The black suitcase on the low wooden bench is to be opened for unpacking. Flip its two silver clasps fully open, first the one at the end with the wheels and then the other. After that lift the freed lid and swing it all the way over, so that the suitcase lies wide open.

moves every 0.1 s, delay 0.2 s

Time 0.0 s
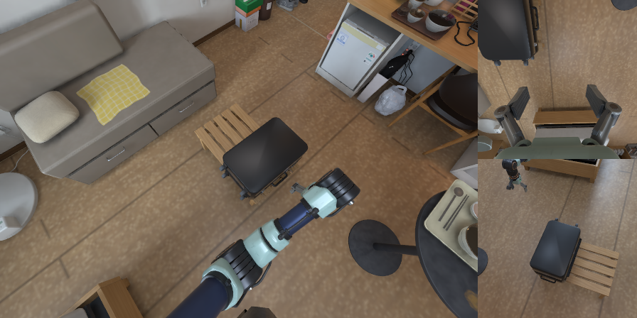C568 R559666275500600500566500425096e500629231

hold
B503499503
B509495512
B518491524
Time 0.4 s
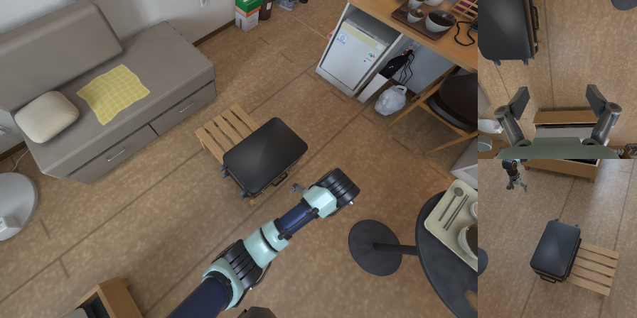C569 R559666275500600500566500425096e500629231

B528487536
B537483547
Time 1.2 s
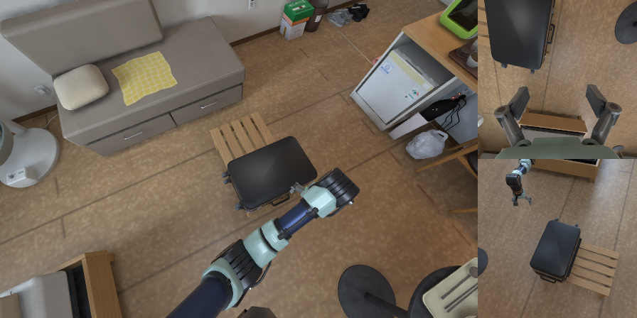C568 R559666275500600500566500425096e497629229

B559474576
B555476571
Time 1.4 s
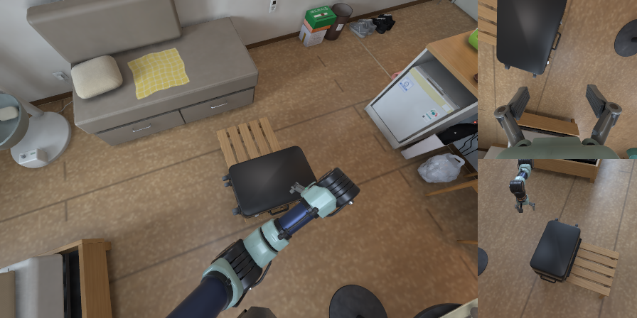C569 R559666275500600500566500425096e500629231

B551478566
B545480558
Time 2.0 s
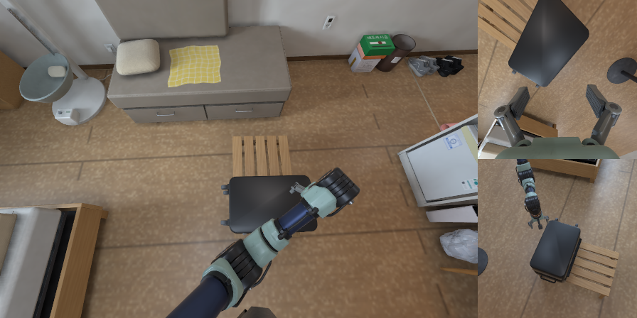C568 R559666275500600500566500425096e500629231

hold
hold
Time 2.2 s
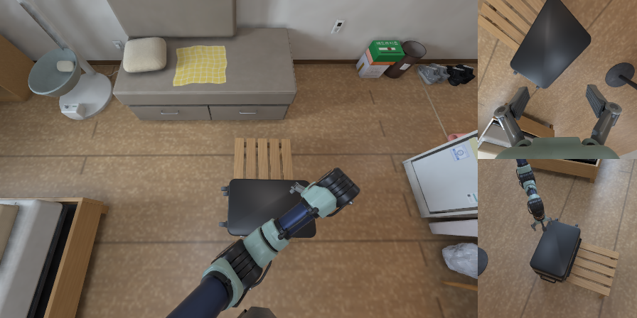C568 R559666275500600500566500425096e500629231

hold
hold
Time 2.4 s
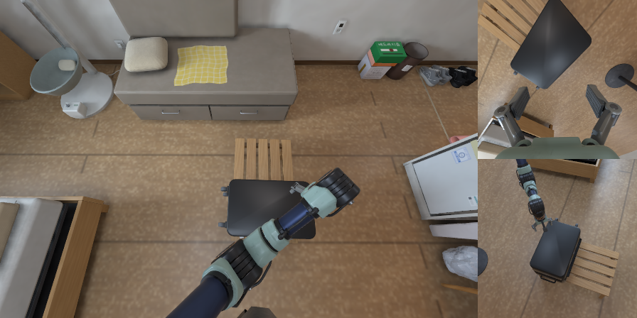C568 R559666275500600500566500425096e500629231

hold
R490504493503496498460
R480508485507493497460
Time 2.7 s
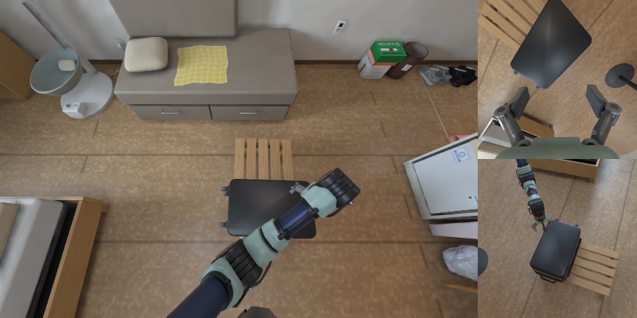C568 R559666275500600500566500425096e500629231

R470512478510490496460
R469512478511488495460
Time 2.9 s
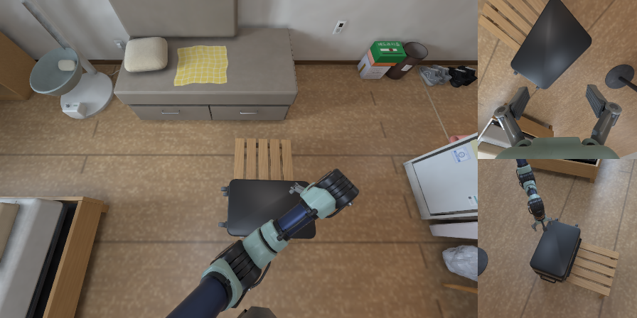C568 R556667273502600503569501428093e494633226

R464514475512487495460
R464515474512487494460
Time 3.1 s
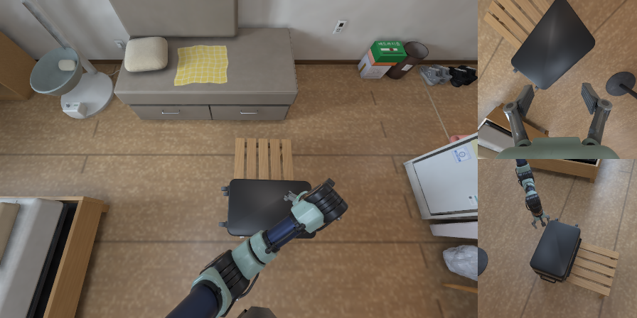C568 R550669268505599512575504434070e485638218

R463515474512487494460
R463514474512487494466
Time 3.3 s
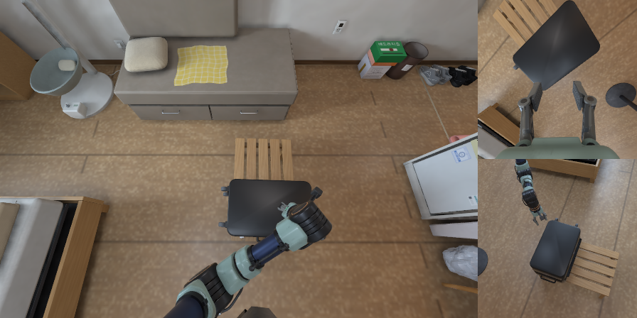C568 R542672263507597521581507442041e474641209

R463514474513487495500
R463514474513487495500
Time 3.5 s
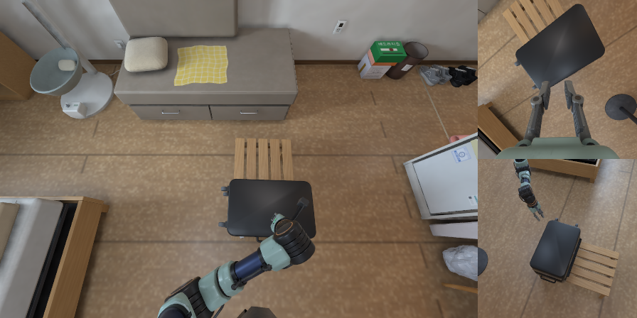C568 R534675257509595530587508451012e462642202

R464514474512487494500
R463514474512487494500
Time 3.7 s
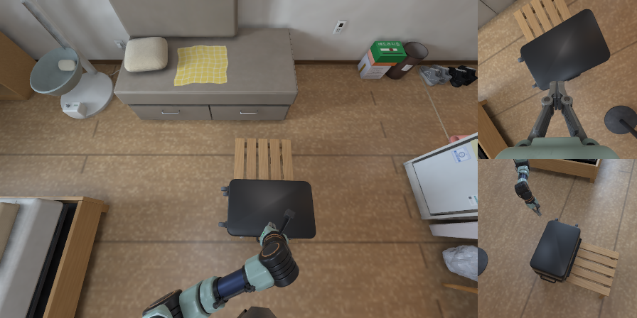C568 R526678251509591541591509460000e449640197

R463514474512487494500
R465513476512487494500
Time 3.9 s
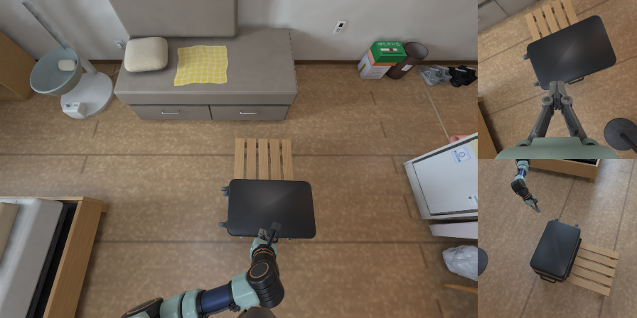C568 R518681246509586550595508471000e437637197

R468512478510489495500
R472511481508490496500
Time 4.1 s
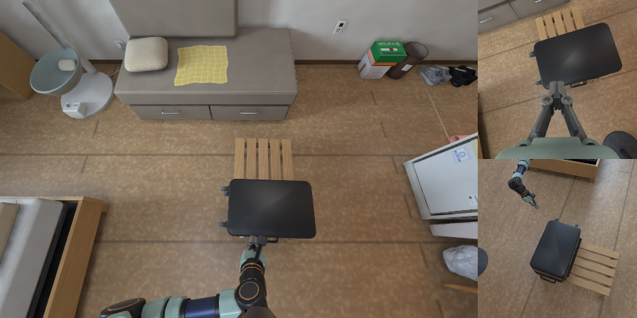C568 R510684240507581559598506480000e428634203

R478509485507491497500
R483507488505493498500
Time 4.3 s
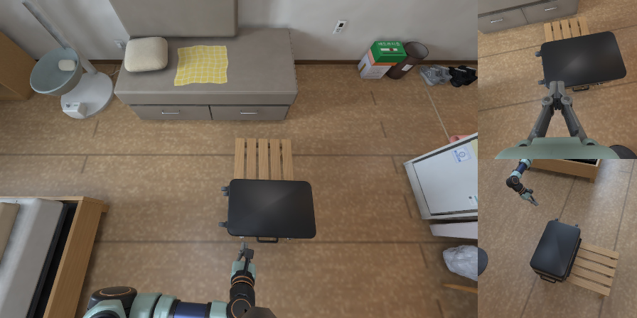C568 R503686235506575565599503488000e425632212

R490505492502496499500
R497502497500498500500
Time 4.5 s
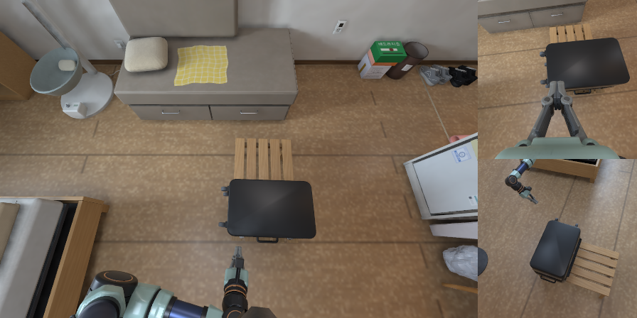C568 R499688232504571570600500494000e426632218

hold
hold
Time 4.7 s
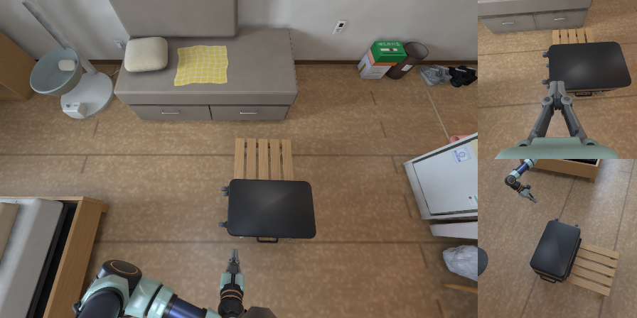C568 R497688231503570571600499496000e427632219

hold
R500502500
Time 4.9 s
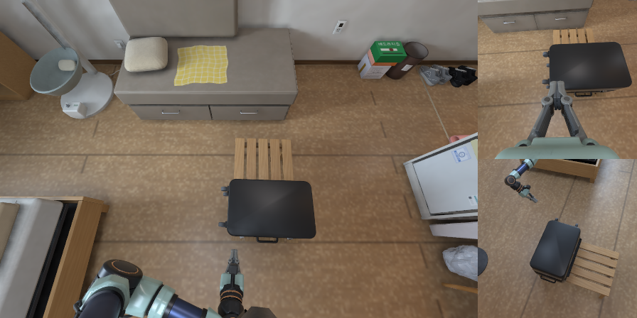C568 R497688231503571571600500497000e427632219

R500505500e500505500
R500508500e500509500
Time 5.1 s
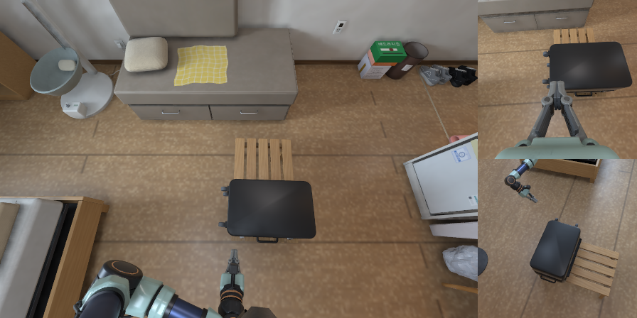C568 R497688231502571571600500497000e427632219

R500511500e500512500
R500514500e500514500
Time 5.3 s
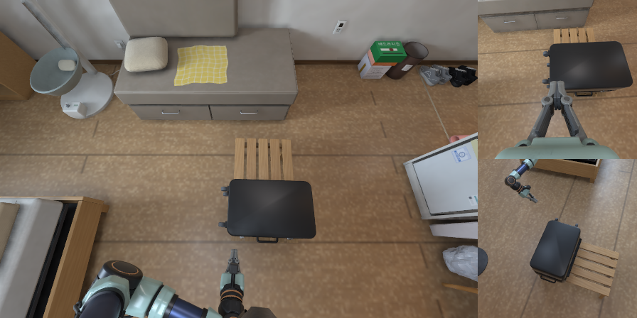C568 R497689231502571571600500497000e427633219

R500517500e500518500
R500520500e500520500
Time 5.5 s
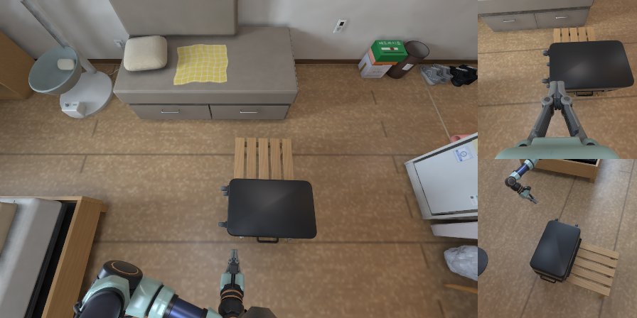C568 R497689231502571571600500497000e427633219

R500523500e501521500
R500526500e501521500
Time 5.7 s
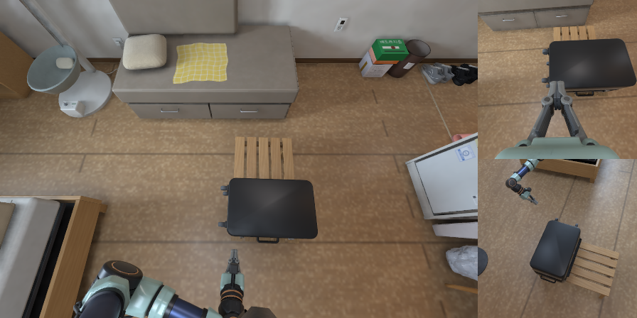C568 R497689231502571571600500497000e427633219

R500524500e501521500
R499520500e500520501
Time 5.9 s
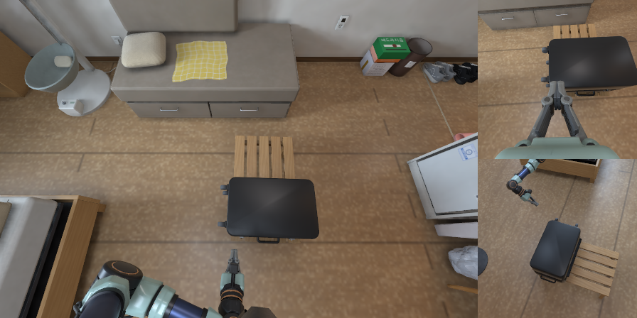C568 R497690231502571571600500497000e427633219

R500521500e500521500
R500521500e500521500
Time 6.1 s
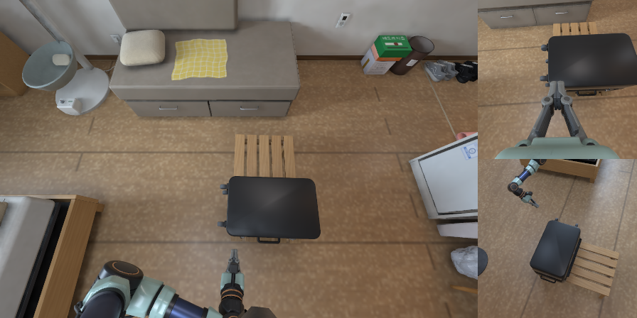C568 R497690231502571571600500497000e427633219

R500520500e500521500
R500521500e500521500
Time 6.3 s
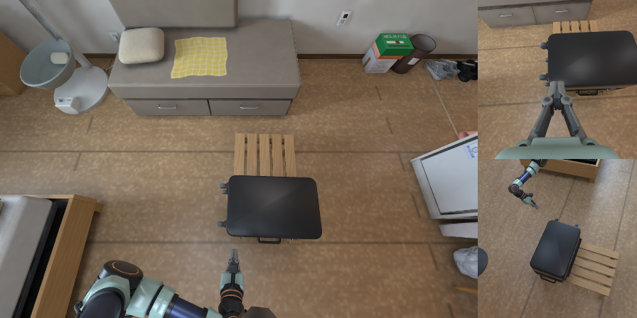C568 R497690231502571571600500497000e427633219

R500521500e500520500
R500520500e500520500
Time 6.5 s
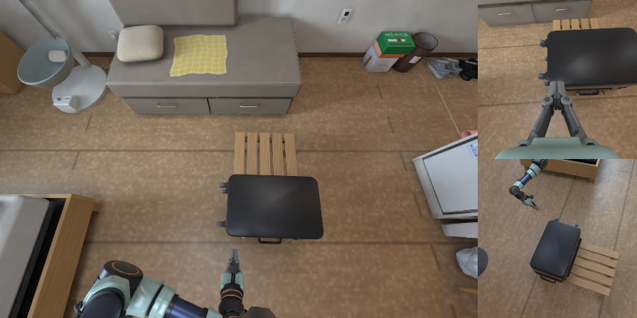C568 R497690231502571571600500497000e427633219

R500519500e500520501
R500520500e500520500
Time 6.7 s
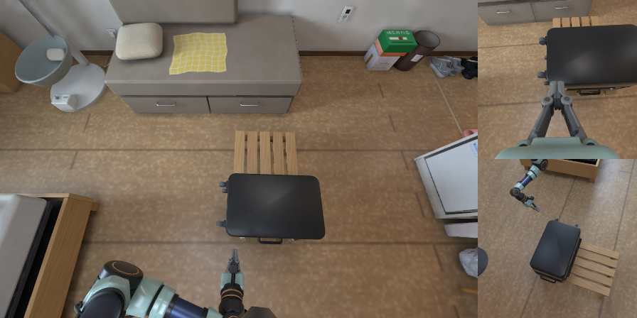C568 R497690231502571571600500497000e427633219

R500521500e500520500
R500520500e500520500
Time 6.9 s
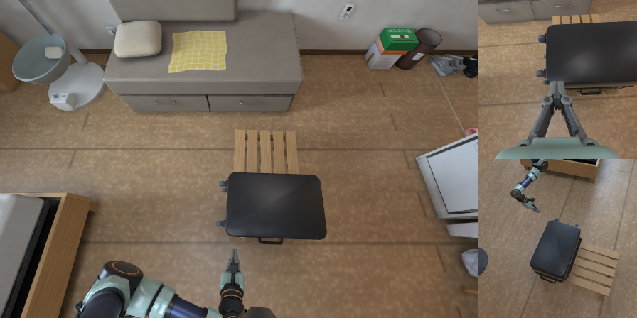C568 R497690231502571571600500497000e427633219

R500519500e500520500
R500519500e500520501
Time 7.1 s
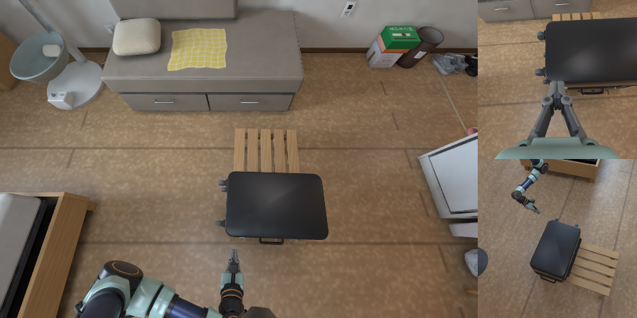C568 R497690231502571571600500497000e427633219

R500520500e500521500
R500519500e500521500
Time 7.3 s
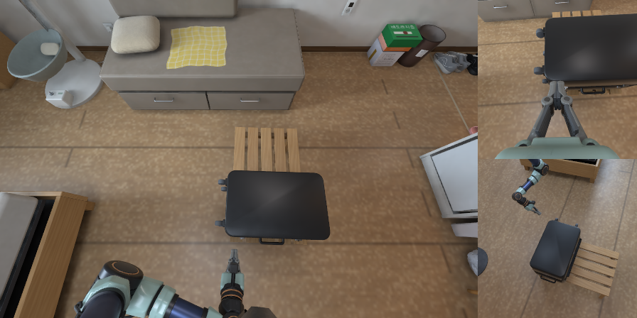C568 R497690231502571571600500497000e427633219

R500521500e500521500
R500521500e500520500
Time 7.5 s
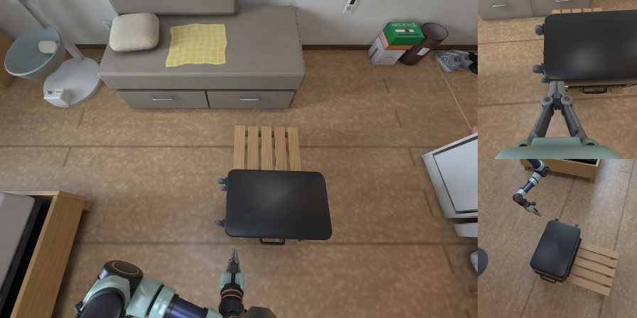C568 R497690231502571571600500497000e427633219

R500521500e500521500
R500521500e500521500
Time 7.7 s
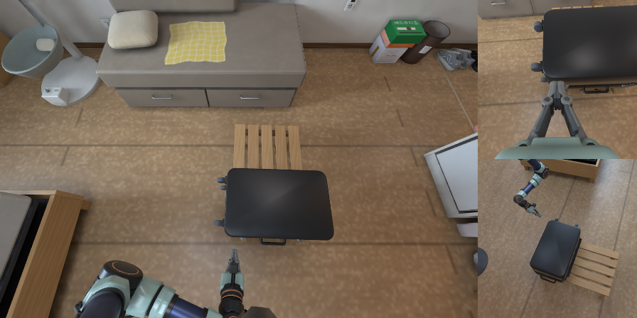C568 R497690231502571571600500497000e427633219

R500521500e500521500
R500521500e500521500
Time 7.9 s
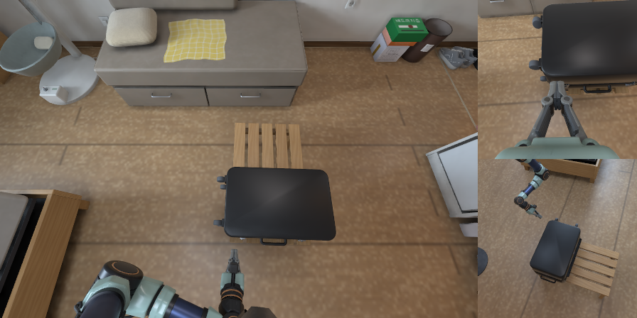C568 R497690231502571571600500497000e427633219

R500520500e500521501
R500521500e500521501
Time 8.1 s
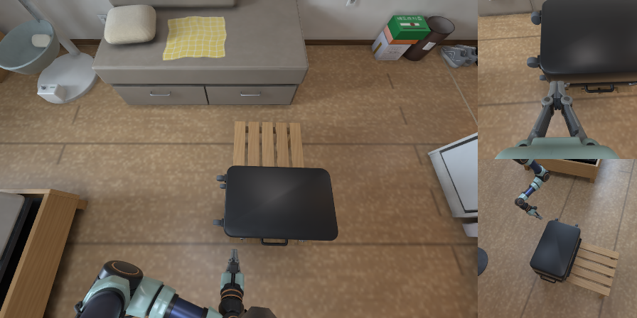C568 R497690231502571571600500497000e427633219

R500522500e500521500
R500521500e500521500
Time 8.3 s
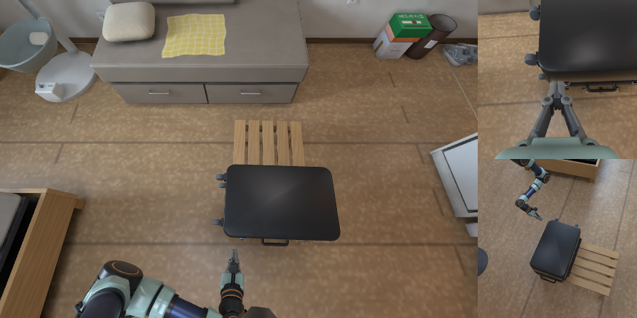C568 R497690231502571571600500497000e427633219

R500520500e500521500
R500519500e500520500
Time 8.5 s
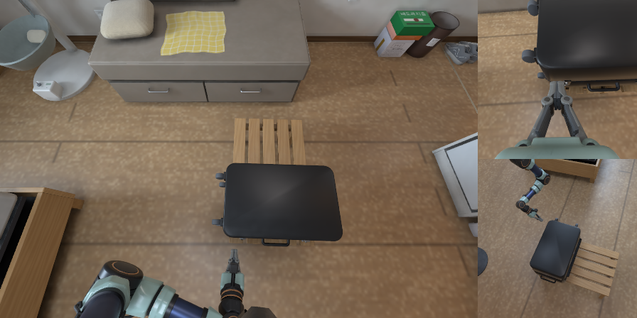C568 R497690231502571571600500497000e427633219

R500521500e500520500
R500520500e500520500
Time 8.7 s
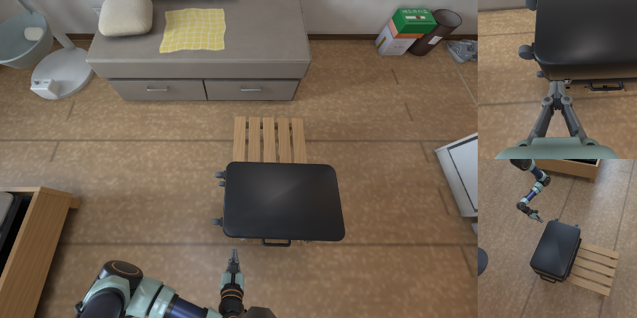C568 R497690231502571571600500497000e427633219

R500519500e500520501
R500520500e500521500
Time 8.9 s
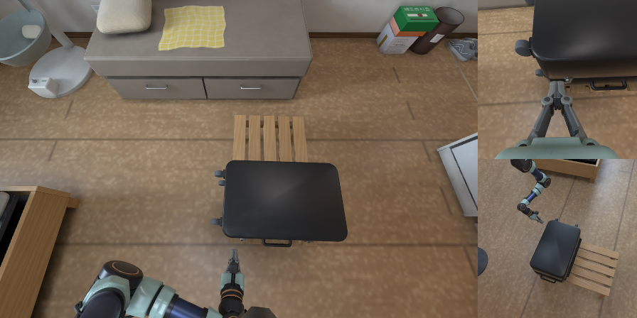C568 R497690231502571571600500497000e427633219

R500521500e500521500
R500522500e500521500
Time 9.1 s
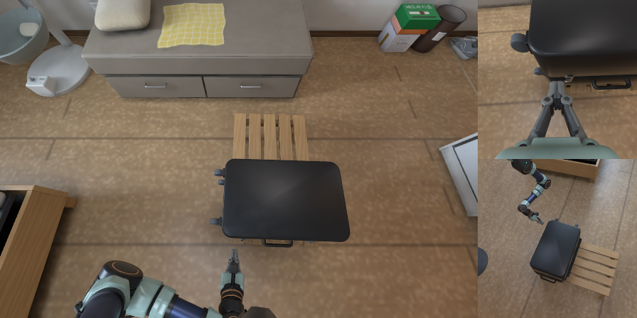C568 R497690231502571571600500497000e427633219

R500520500e500521500
R500517500e500521501
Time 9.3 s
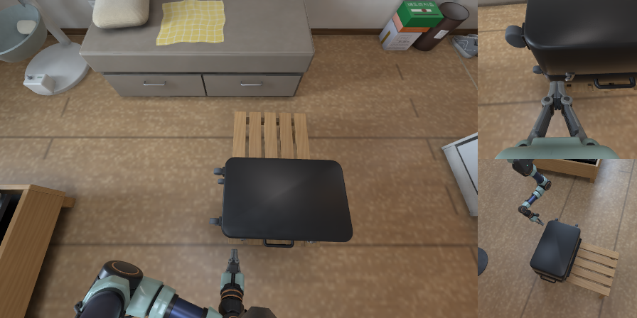C568 R497690231502571571600500497000e427632219

R500515500e499520501
R500512500e500515501
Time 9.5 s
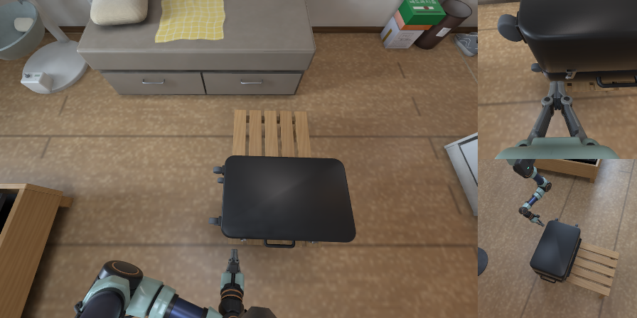C568 R497690231502571571600500497000e427633219

R500509500e500509500
R500505500e501504500
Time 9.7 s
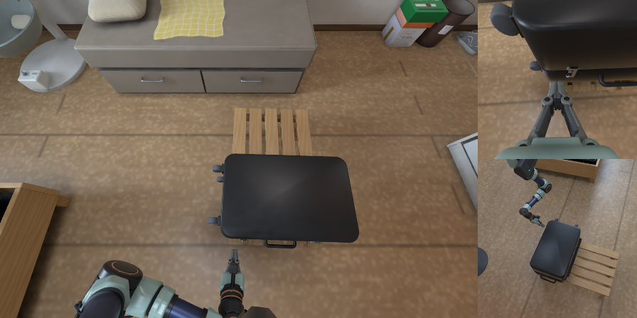C568 R497688231502571571600500497000e427632219

hold
hold
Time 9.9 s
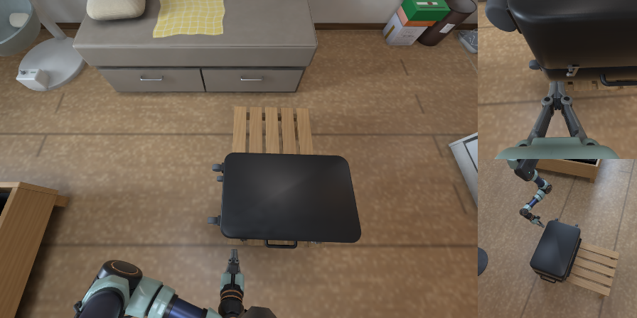C568 R497688231502571571600500497000e427632219

R500506503
R501512507
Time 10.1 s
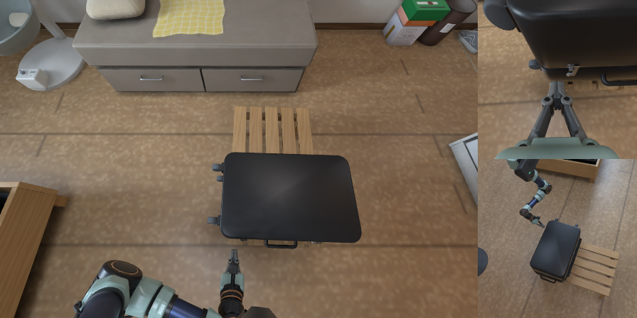C568 R497688231502571571600500497000e427632219

R504516511
R508517513
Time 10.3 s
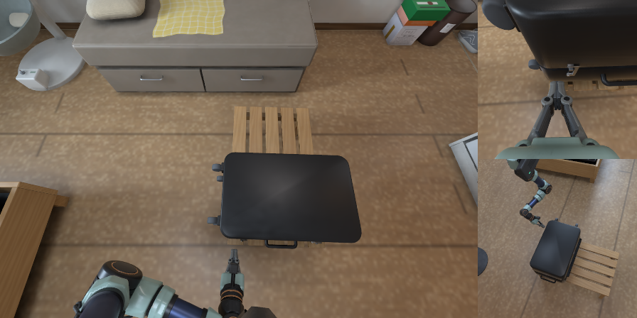C568 R497690232502571571600500497000e426632217

R510514513
R510511511
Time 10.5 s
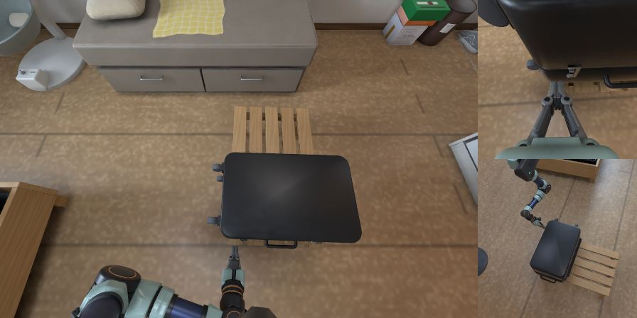C568 R498694235502571571600500497000e427633213

R509506507
R510502504
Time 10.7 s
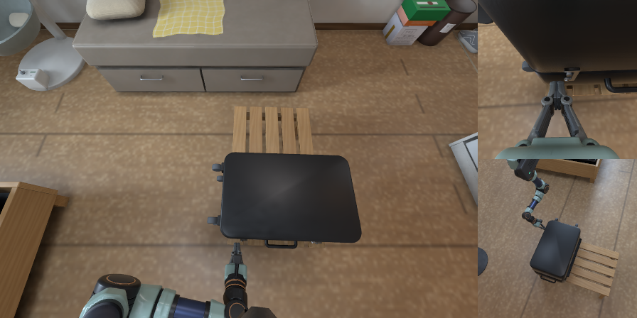C568 R501697238502571571600500497000e428634209

R511500502
R512500500
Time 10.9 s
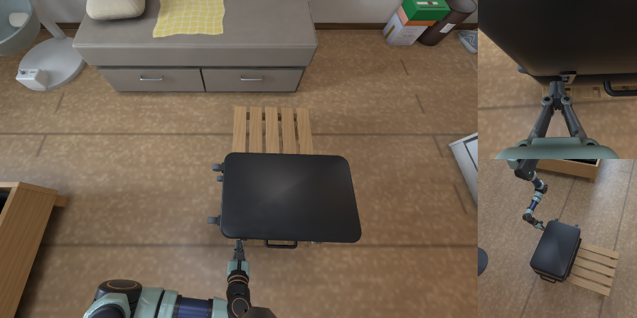C568 R503698239502571571600500497000e429635208

R512501499
R513503500
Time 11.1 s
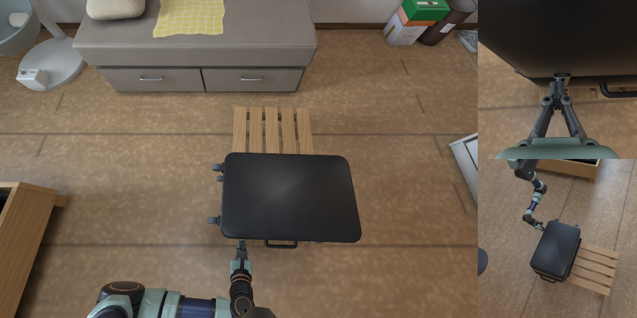C568 R505698239502571570600500497000e432635207

R512506500
R511507500
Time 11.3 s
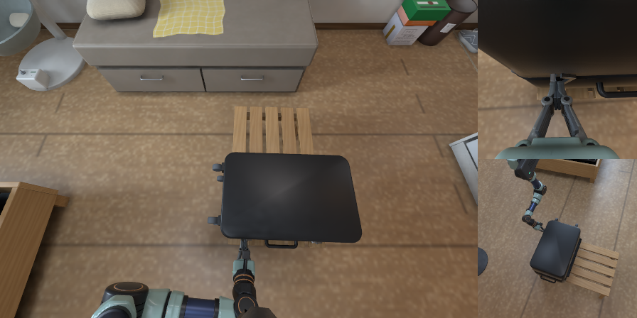C568 R507698239502571571600500497000e433636207

R508509501
R505510501500500500500
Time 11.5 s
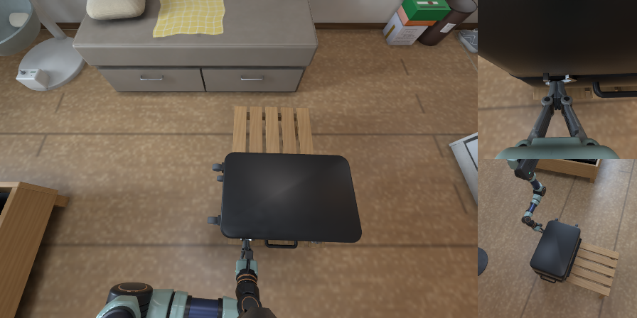C568 R510700239502571571600500497000e436637207

R502509501
R500507500
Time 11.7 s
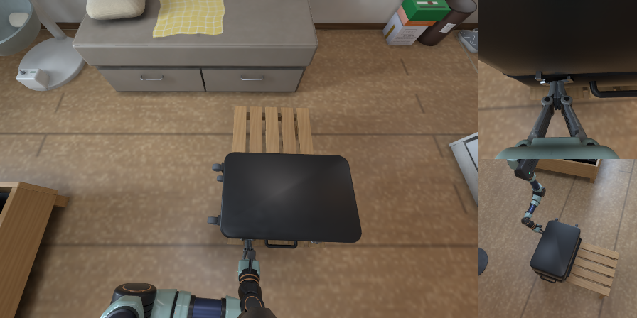C569 R511702239502571571600500497000e438638206

R500505500
hold
